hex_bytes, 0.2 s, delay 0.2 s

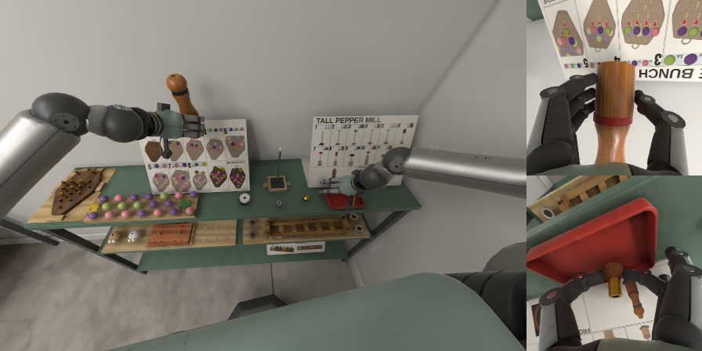R 326 610 435, -2 91 41, -97 -12 22, 23, tips 0 -23 129, 23 78 145, 0 18 132, -23 77 145. L -242 334 515, 25 53 81, -96 0 29, 52, tips 0 36 145, 23 -31 146, 0 -33 146, -23 -30 146. Base. Camera 636, 0 76 65, 100 0 0

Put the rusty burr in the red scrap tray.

81A7F5842800800800CE38007C681A80080080080085A8218008008008017FF7F3800800800B62800800800800800800800800800800800800800800800
